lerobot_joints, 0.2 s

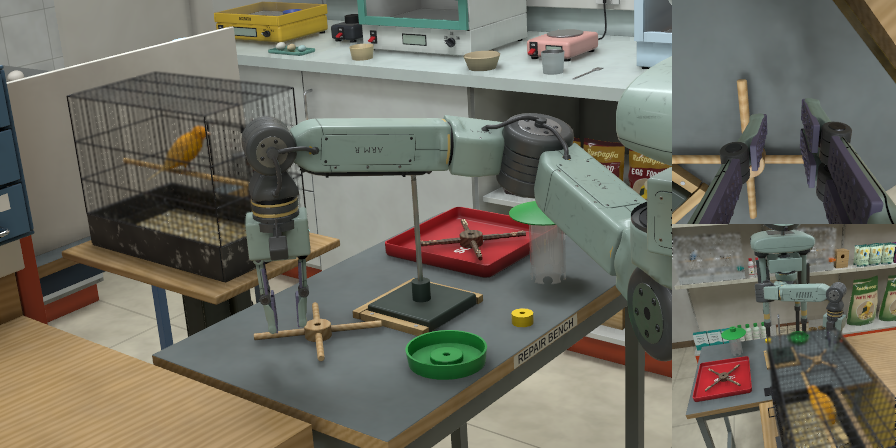R joints 31 104 -84 85 -77 97 -83, 775 122 70, 0 0 -100, 66 75 0, 28. Torso joints 616. Base. Camera -331 1054 701, 69 -65 -33, -71 -70 -9
{"j1.pos": 31.3, "j2.pos": 103.6, "j3.pos": -83.8, "j4.pos": 84.9, "j5.pos": -77.0, "j6.pos": 97.0, "j7.pos": -83.2, "grip.pos": 23, "t1.pos": 616.4, "forward.pos": 0.0, "left.pos": 0.0, "turn_left.pos": 0.0}

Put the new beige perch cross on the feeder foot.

{"j1.pos": 32.2, "j2.pos": 103.5, "j3.pos": -83.7, "j4.pos": 86.1, "j5.pos": -76.8, "j6.pos": 96.9, "j7.pos": -82.9, "grip.pos": 23, "t1.pos": 616.4, "forward.pos": -0.1, "left.pos": 0.0, "turn_left.pos": 0.0}
